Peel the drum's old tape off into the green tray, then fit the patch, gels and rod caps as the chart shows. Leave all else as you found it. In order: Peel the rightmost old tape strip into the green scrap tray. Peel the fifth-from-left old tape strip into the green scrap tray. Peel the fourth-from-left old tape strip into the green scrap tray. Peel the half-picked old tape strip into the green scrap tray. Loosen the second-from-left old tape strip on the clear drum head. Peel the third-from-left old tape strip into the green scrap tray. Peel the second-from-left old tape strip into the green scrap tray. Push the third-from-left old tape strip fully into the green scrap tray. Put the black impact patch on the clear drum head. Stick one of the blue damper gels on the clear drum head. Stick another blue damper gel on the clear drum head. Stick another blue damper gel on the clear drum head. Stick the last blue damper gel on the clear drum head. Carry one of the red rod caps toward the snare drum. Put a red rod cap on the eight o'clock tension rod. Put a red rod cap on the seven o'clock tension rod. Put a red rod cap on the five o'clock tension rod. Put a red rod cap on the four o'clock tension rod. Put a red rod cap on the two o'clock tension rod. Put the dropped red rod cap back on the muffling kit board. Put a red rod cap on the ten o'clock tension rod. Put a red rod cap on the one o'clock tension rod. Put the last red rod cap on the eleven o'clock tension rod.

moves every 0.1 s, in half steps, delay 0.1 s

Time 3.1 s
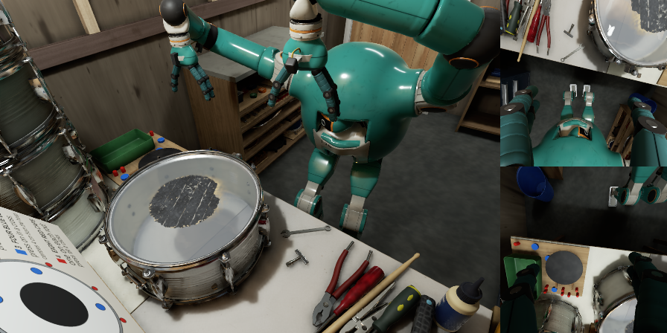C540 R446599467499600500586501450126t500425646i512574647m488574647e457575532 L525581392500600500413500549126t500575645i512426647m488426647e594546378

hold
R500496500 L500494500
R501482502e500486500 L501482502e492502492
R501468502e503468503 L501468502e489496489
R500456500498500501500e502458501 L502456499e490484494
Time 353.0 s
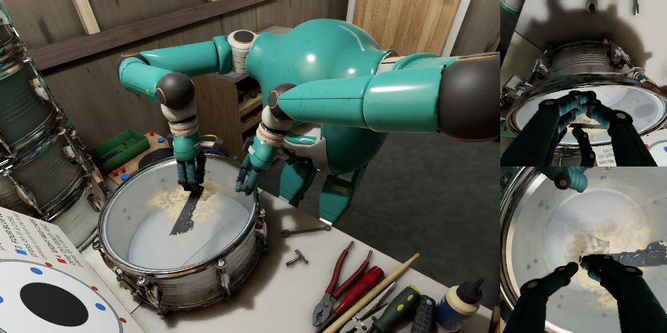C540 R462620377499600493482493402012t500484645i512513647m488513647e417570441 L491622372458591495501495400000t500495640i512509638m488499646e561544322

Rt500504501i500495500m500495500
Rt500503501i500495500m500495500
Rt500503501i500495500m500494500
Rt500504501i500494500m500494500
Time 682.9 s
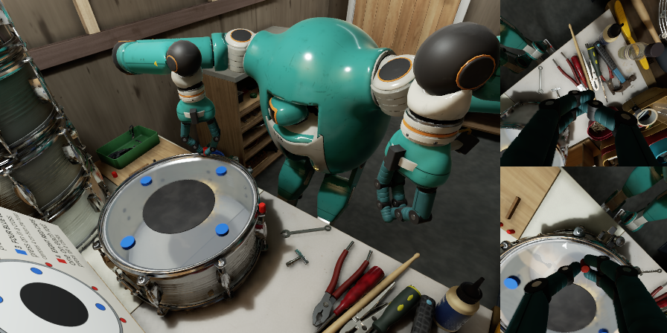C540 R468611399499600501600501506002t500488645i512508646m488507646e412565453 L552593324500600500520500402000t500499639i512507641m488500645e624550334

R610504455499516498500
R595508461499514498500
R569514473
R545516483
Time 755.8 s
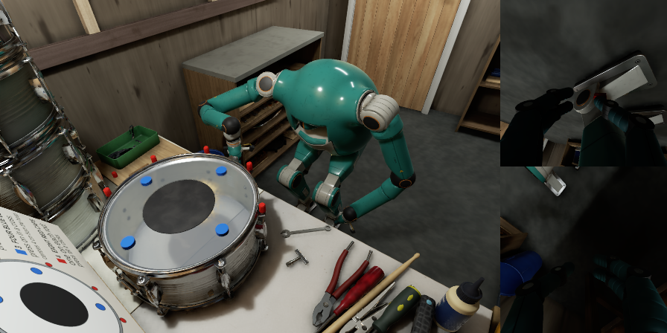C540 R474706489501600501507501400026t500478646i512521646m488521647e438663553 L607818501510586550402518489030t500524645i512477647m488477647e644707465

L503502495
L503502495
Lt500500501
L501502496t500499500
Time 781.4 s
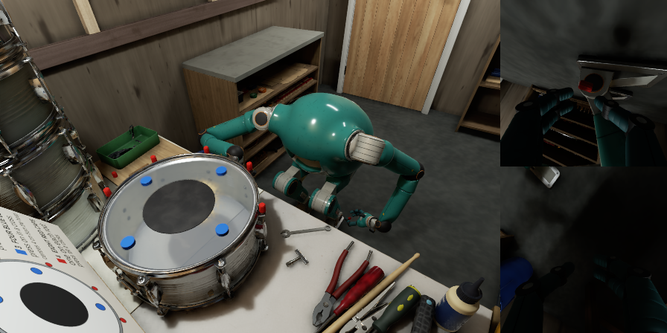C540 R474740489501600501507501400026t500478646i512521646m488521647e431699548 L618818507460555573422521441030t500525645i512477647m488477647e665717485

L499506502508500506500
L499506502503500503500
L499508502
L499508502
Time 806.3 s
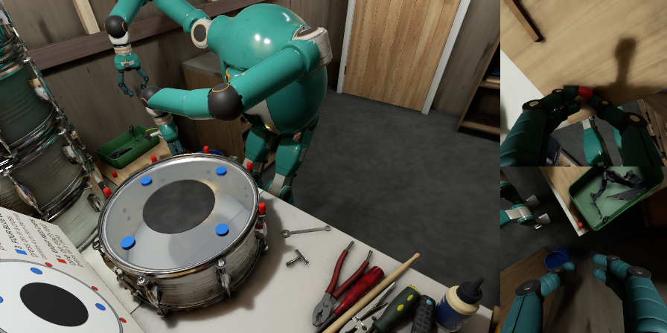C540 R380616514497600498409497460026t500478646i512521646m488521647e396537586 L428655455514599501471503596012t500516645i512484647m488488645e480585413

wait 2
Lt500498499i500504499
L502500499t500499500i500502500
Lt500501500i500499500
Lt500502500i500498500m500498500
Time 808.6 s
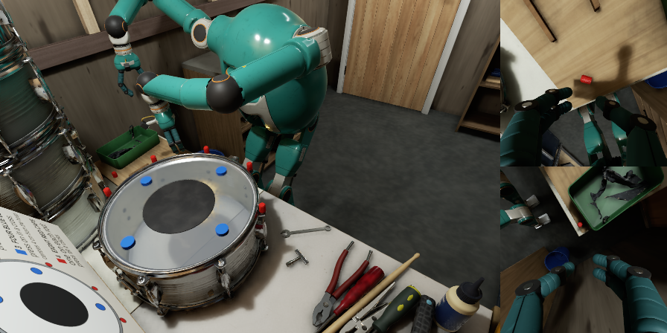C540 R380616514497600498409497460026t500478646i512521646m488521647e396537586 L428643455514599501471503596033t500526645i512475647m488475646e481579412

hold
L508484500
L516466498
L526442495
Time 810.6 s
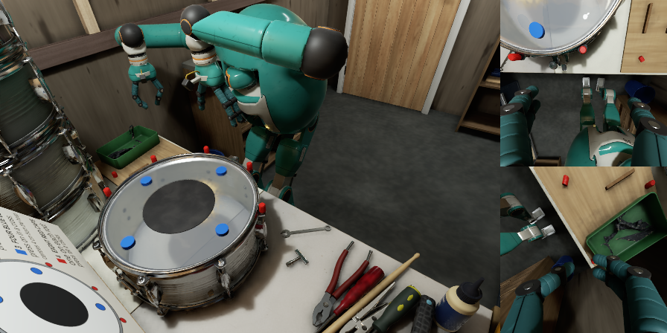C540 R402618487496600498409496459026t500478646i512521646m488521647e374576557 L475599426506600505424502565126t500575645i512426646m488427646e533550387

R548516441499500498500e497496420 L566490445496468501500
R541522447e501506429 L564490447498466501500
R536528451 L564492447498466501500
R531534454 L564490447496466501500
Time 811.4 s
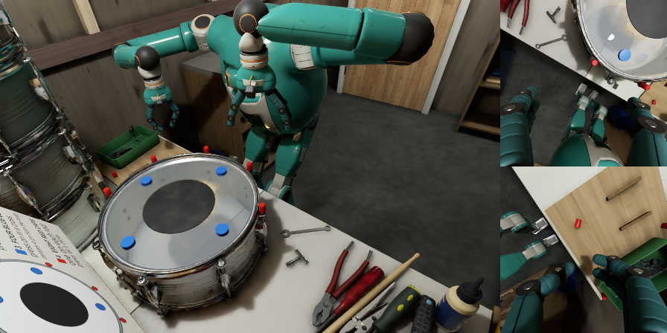C540 R418630466497600499409496459026t500478646i512521646m488521647e375584527 L503595402501600502402500519126t500575646i512426646m488426646e573549394

R522546461 L556492454496472501500
R523546463 L544492463498478501500
R521544463 L530494475498484501500
R518538466 L515498488498492499500
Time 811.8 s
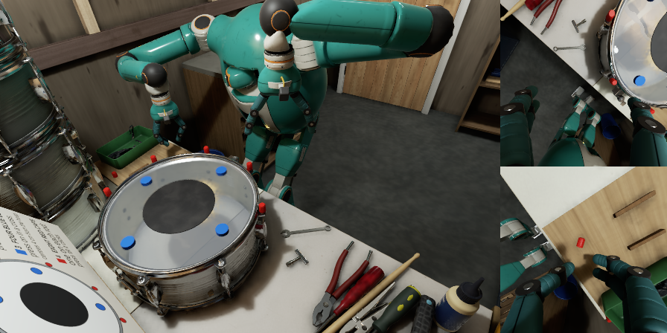C540 R423640457497600499409496459026t500478646i512521646m488521647e379591518 L513594393499600500400499499126t500575646i512426646m488426646e586548401

R515532473
R509518487
L498500501500500500500
hold
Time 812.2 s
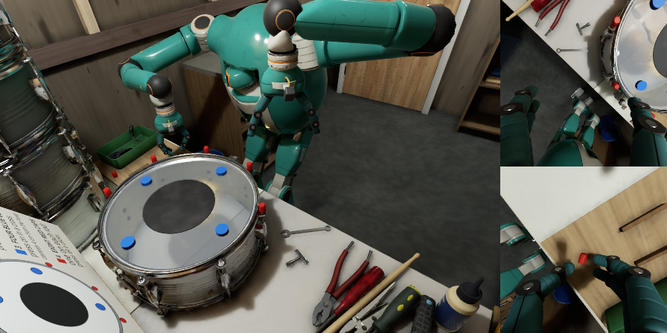C540 R426646453497600499409496459026t500478646i512521646m488521647e382595513 L514593392500600499400500497126t500575646i512426646m488426646e587548402

hold
R499510496500496500500
R498522492500492500500
R498526494
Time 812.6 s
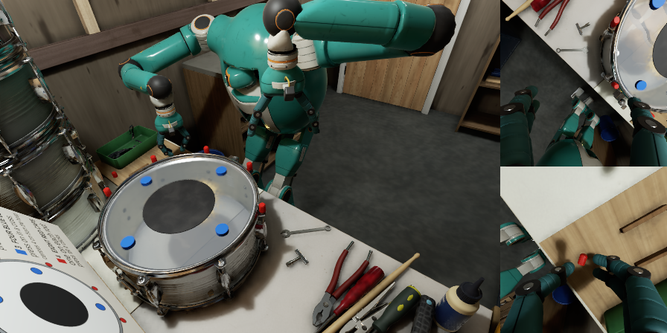C540 R426648452497600499410496457026t500478646i512521646m488521647e382595513 L514593392500600499400500497126t500575646i512426646m488426646e587548402

R501522498500496500500
R502518499
R500516500
R500510500
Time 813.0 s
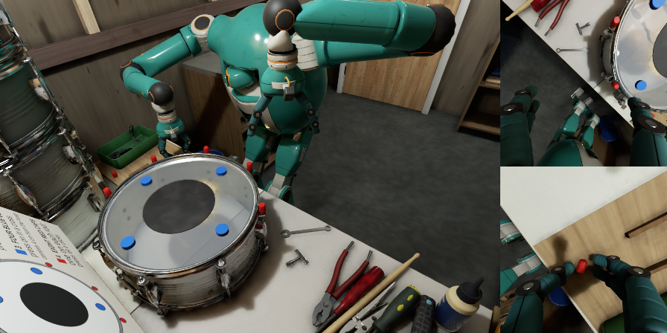C540 R426652451497600499411496455026t500478646i512521646m488521647e383598513 L514593392500600499400500497126t500575646i512426646m488426646e587548402

R500504500
hold
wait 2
R500504500
R502506499
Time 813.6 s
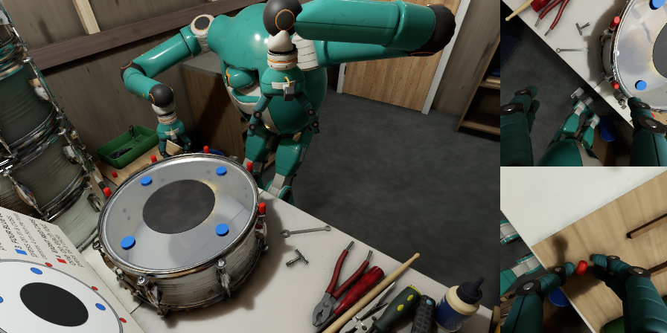C540 R426653451497600499411496455026t500478646i512521646m488521647e383599513 L514593392500600499400500497126t500575646i512426646m488426646e587548402

R502506499
R499506498
hold
R500504500
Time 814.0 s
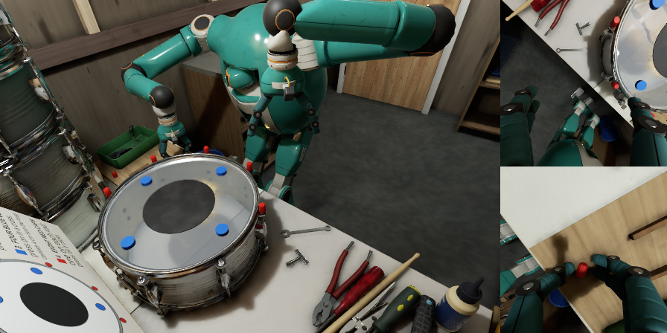C540 R426655451497600499411496455026t500478646i512521646m488521647e383599513 L514593392500600499400500497126t500575646i512426646m488426646e587548402

R501504502
R501504502
hold
R500504500
hold
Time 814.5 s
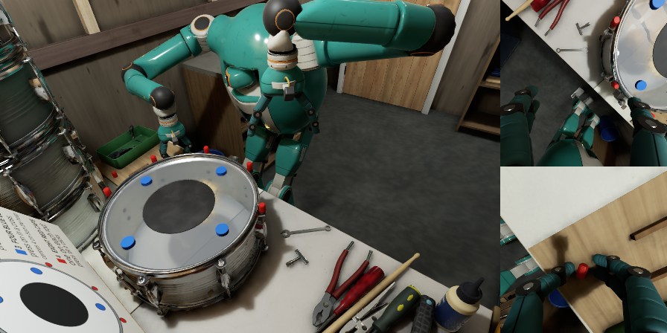C540 R426655451497600499411497455026t500478646i512521646m488521647e383600513 L514594392500600499400500497126t500575646i512426646m488426646e587548402

R500500500
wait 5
Rt500505500i500496500m500495500
hold
Rt500505500i500496500m500495500
Rt500505500i500496500m500495500
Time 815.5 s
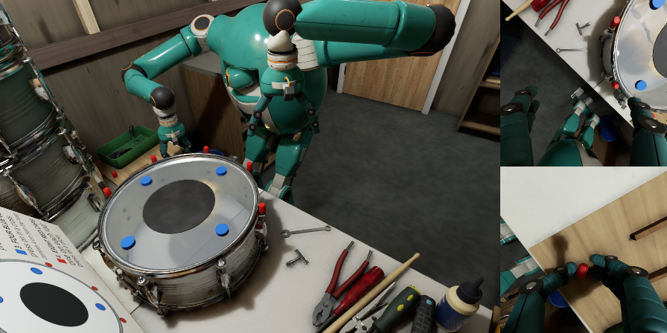C540 R426655451497600499411496455019t500482646i512518646m488517647e383600513 L514593392500600499400500497126t500575646i512426646m488426646e587548402

Rt500505500i500496500m500495500
Rt500505500i500496500m500495500
Ri500496500m500496500
Rt500501500i500496501m500499500
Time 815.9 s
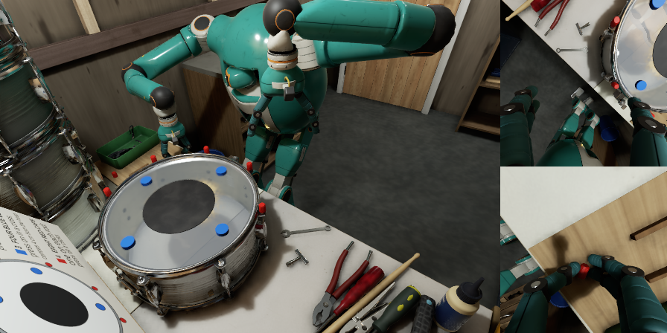C540 R426655451497600499411496455010t500487646i512514646m488513647e383600513 L514593392500600499400500497126t500575646i512426646m488426646e587548402

Rt500503498i500499499m500497498
Rt500506497i500498498m500494497
hold
Rm500494498
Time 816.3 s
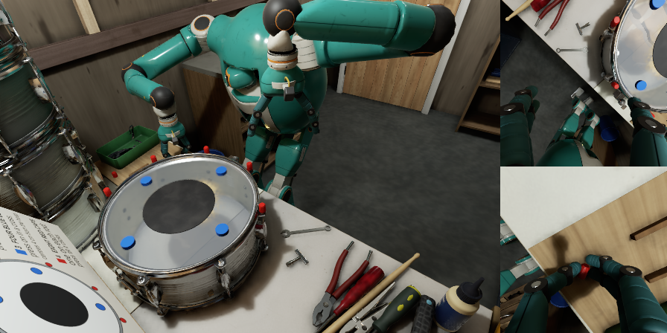C540 R426655451497600499411496455007t500488645i512511645m488513647e383600513 L514593392500600499400500497126t500575646i512426646m488426646e587548402

R500498500
R500490500498500499500
R501482502496500499500
R501482504489500499500
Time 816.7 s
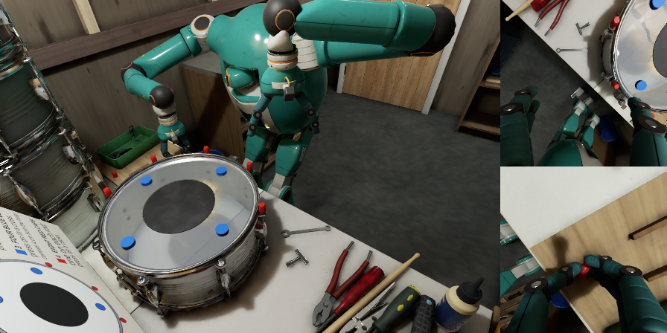C540 R426654451497600497411496455006t500489645i512510645m488513647e383599513 L514593392500600499400500497126t500575646i512426646m488426646e587548402

R499484504483500498500
R500488506479500498500
R500490506475500499500
R500492506471500500500
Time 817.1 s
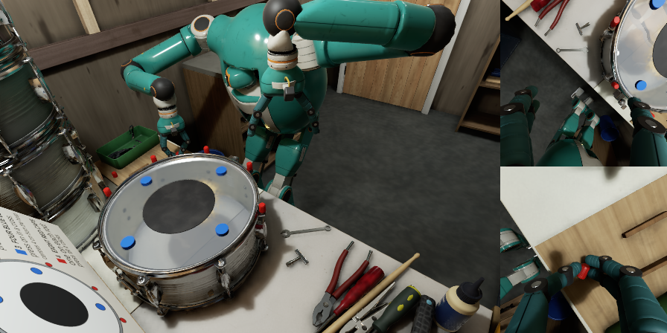C540 R426650452498599484411491455006t500489645i512510645m488513647e380599519 L514593392500600499400500497126t500575646i512426646m488426646e587548402

R500496506468500498500
R500498506468500496500
R500498506466500497500
R500498508464500497500
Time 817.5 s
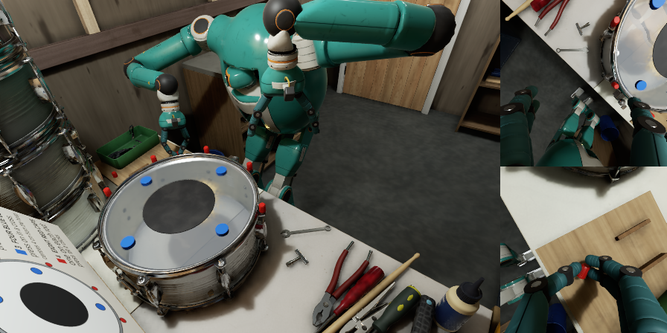C540 R426649453500592461411482459006t500489645i512510645m488513647e378601532 L514593392500600500400500497126t500575646i512426646m488426646e587548402

R498500509464500497500
R498502509464500497500
R500504506462500498500
R500504506462500498500
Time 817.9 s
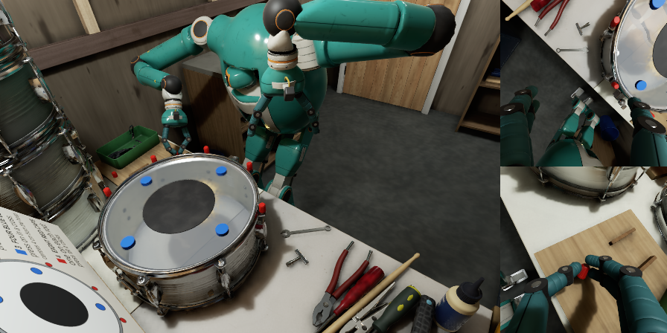C540 R426649454502578437410474465006t500489645i512510645m488513647e379604548 L514593392500600500400500497126t500575646i512426646m488426646e587548402

R500504508464500497500
R500506508464500497500e525522570
R502508506466500497500
R500508506468500498500
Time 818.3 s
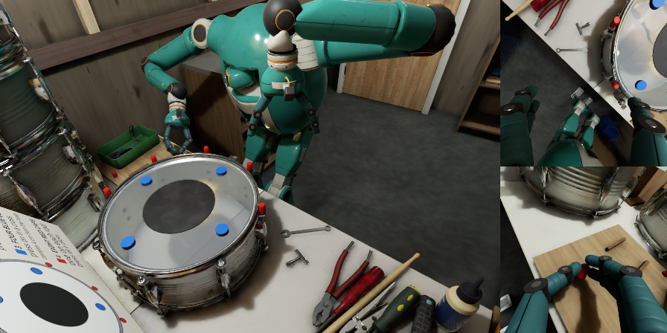C540 R427649455503558419409467473006t500489645i512510645m488513647e383609564 L514594392500600500400500497126t500575646i512426646m488426646e587548402

R500508506468500498500
R502508506471500500500
R502508506475500499500
R501506504477500498500
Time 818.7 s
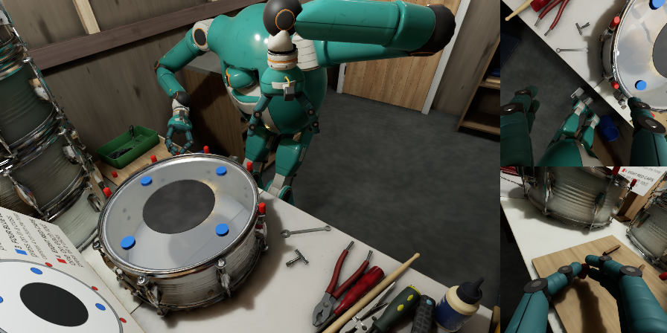C540 R427650456504536407409463481006t500489645i512510645m488513647e395619579 L514593392500600499400500497126t500575646i512426646m488426646e587548402

R501508504481500499500
R499508504t500504499m500493497
hold
R500502500498500501500
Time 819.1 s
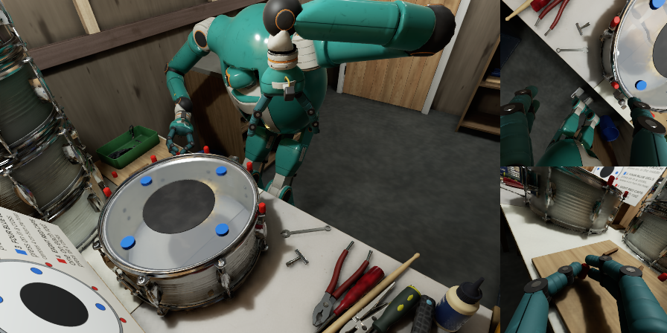C540 R427651457504528404409462485006t500489645i512510645m488513647e401624584 L514593392500600499400500497126t500575646i512426646m488426646e587548402

hold
hold
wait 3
R500502500
R500506500
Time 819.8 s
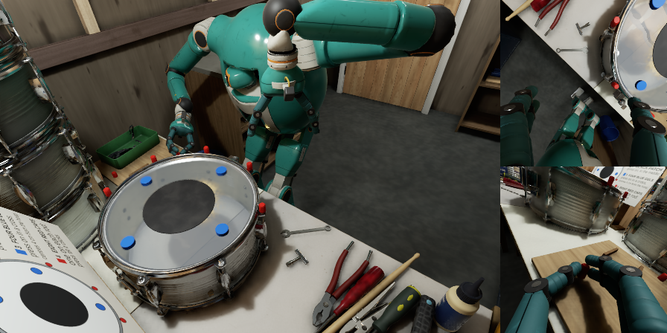C540 R427651457504528404409462485006t500488645i512510645m488512647e402625584 L514593392500600499400500497126t500575646i512426646m488426646e587548402

R500506500
R500506500
R500506500
R500506500
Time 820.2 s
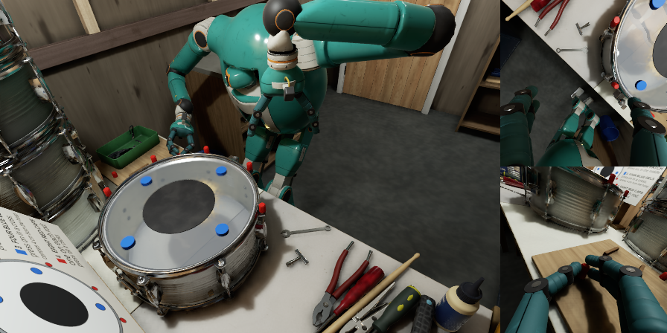C540 R427653457504528404409462485006t500488645i512510645m488512647e403625584 L514593392500600499400500497126t500575646i512426646m488426646e587548402

R500504500
R500504500
hold
R500500500
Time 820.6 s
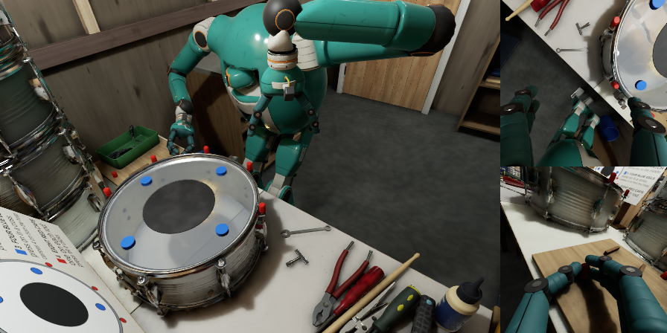C540 R427653457504528404409462485006t500489645i512510645m488513647e403626585 L514593392500600499400500497126t500575646i512426646m488426646e587548402

hold
hold
hold
hold
hold
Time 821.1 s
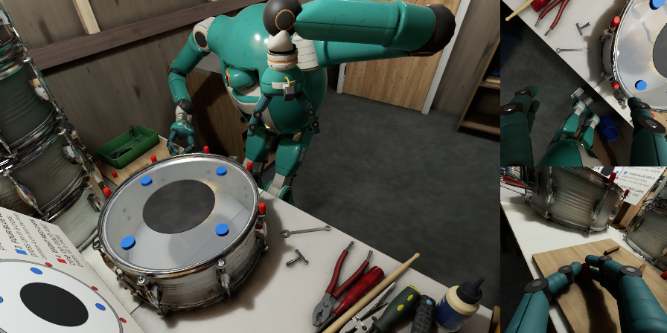C540 R427653457504528404409462485006t500489645i512510645m488513647e403626585 L514593392500600499400500497126t500575646i512426646m488426646e587548402

Rt500502499m500496498
Rt500501500m500499500
Rt500499500i500501500m500501500
Rt500498500m500502500
Ri500499500
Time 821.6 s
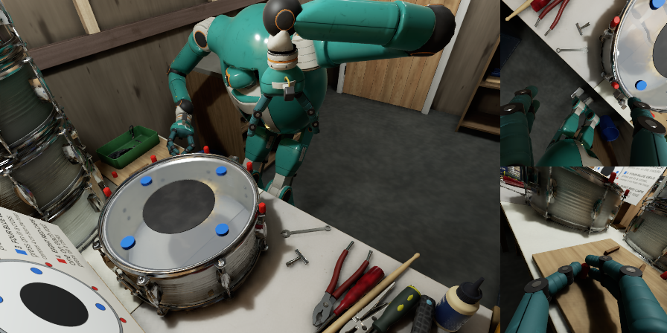C540 R427653457504528404409462485008t500488645i512511645m488514647e403626585 L514593392500600499400500497126t500575646i512426646m488426646e587548402

Ri500499500
Rt500498500i500501500m500501500
Rt500497500i500503501
Rt500497500i500504501
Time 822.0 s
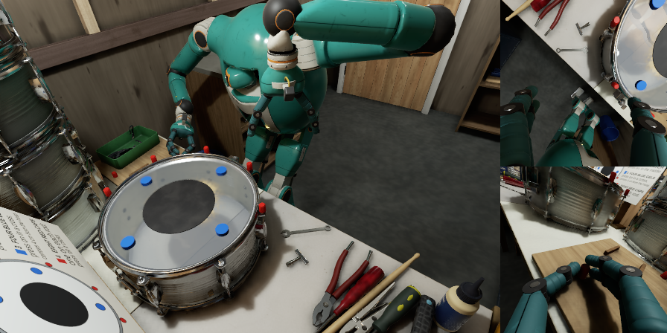C540 R427654457504528404409462485010t500486645i512511645m488516647e403626585 L514593392500600499400500497126t500575646i512426646m488426646e587548402

Ri500504501
R500498500t500497500i500505501m500502500
hold
R500498500t500496500i500505501m500503500
R500498500
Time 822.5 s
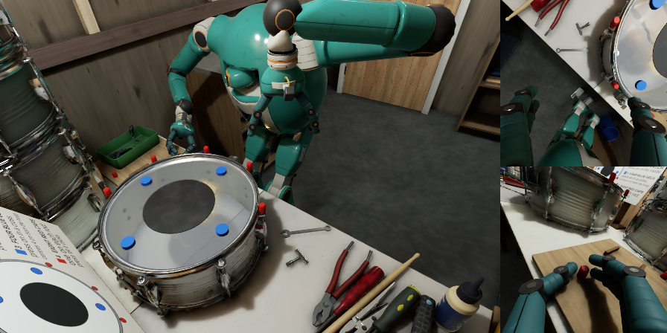C540 R427653457504528404409462485018t500482645i512516646m488517647e403626584 L514593392500600499400500497126t500575646i512426646m488426646e587548402

R500498500t500497500i500504500m500503500
R500498500
R500498500
hold
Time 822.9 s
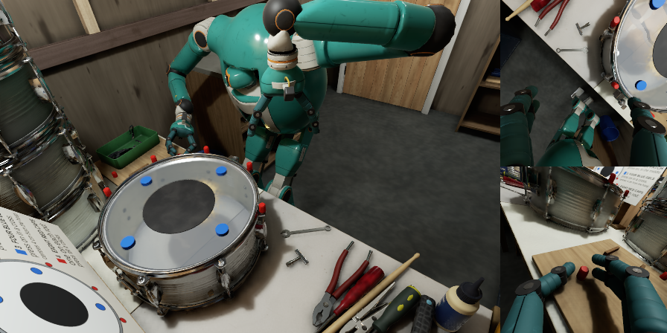C540 R427653457504528404409462485025t500478645i512521646m488520647e403625584 L514593392500600499400500497126t500575646i512426646m488426646e587548402

hold
R499486502
R500474506
R500468506
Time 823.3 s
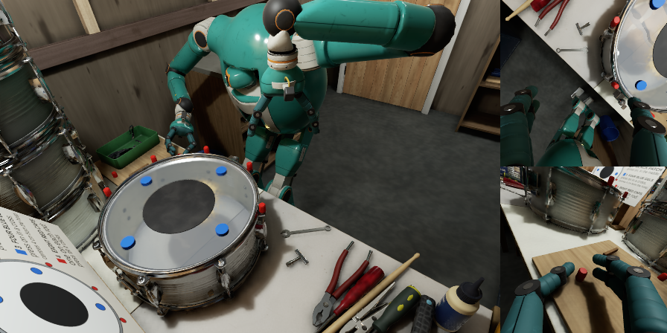C540 R427651457504528404409462485026t500478645i512521646m488521647e402625585 L514593392500600499400500497126t500575646i512426646m488426646e587548402

R500468506502500499500
R500474506506496498500
R499482504512492499500
R498486501523486500500
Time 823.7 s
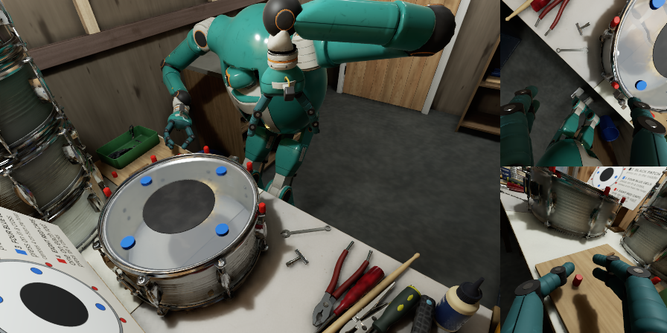C540 R427644459507532406409463480026t500478645i512521646m488521647e395616583 L514593392500600499400500497126t500575646i512426646m488426646e587548402

R496486499532482502500
R494486502537478506500
R492486502541476507500e443386437
R492486502542476509500e461408442
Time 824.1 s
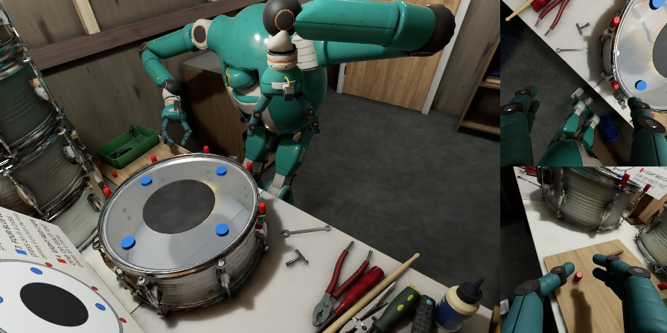C540 R426643459518553417414467461026t500478645i512521646m488521647e382597574 L514593392500600499400500497126t500575646i512426646m488426646e587548402

R496486501541474512500
R498486499542474516500
R501488498541474520500
R503492495539468520500
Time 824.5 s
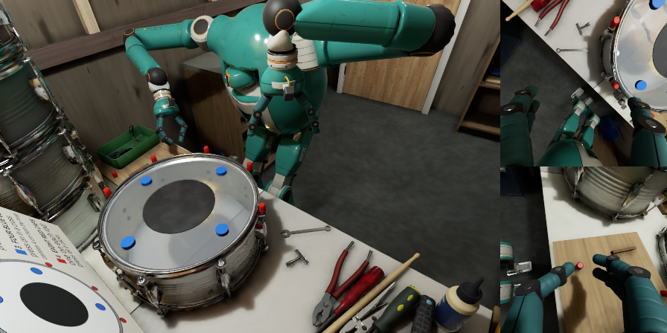C540 R425641460523580445430475434026t500478645i512521646m488521647e374579556 L514593392500600499400500497126t500575646i512426646m488426646e587548402

R502494493536460519500
R504498491532456520500
R505502488531454521500
R505506486529454523500
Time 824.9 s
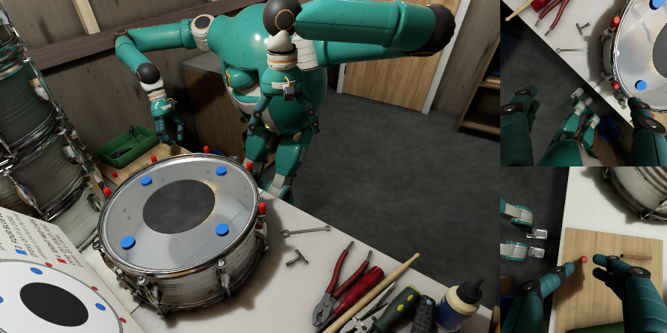C540 R425641460522593471454484413026t500478645i512521646m488521647e373577543 L514593392500600499400500497126t500575646i512426646m488426646e587548402

R504506484525454524500
R504508484521456525500
R505506486515460525500
R504504491510470522500e518488443
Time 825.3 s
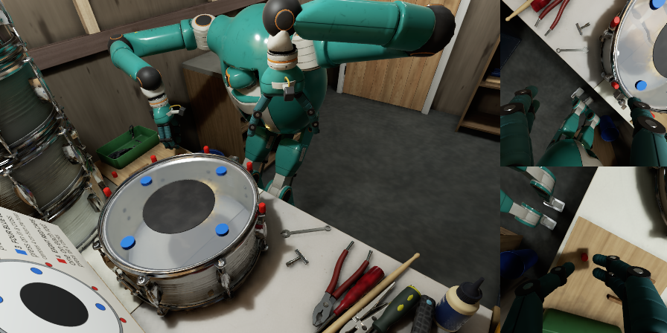C540 R426642457508600496492497400026t500478645i512521646m488521647e376576519 L514594392500600499400500497126t500575646i512426646m488426646e587548402

R503504495506480515500e514488461
R501502498504488507500
hold
hold
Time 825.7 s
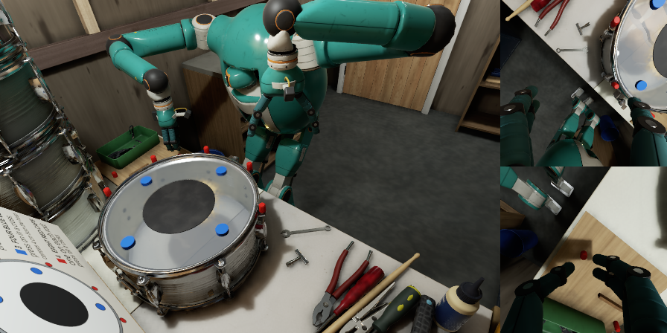C540 R426643456501600500503500400026t500478645i512521646m488521647e378575514 L514594392500600499400500497126t500575646i512426646m488426646e587548402

R498514501
R495526504
R495532505
R495530504
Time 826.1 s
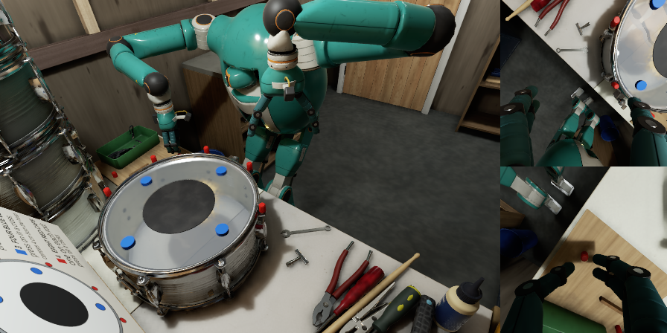C540 R425647457501600500503500400026t500478645i512521646m488521647e378576514 L514593392500600499400500497126t500575646i512426646m488426646e587548402

R498526501
R500524500
R500522500
R498518501
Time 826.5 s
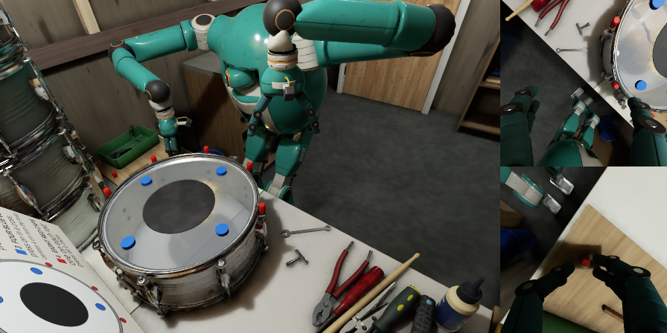C540 R425652457501600500503500400026t500478645i512521646m488521647e378580515 L514593392500600499400500497126t500575646i512426646m488426646e587548402

R500512500
hold
R500500500
hold
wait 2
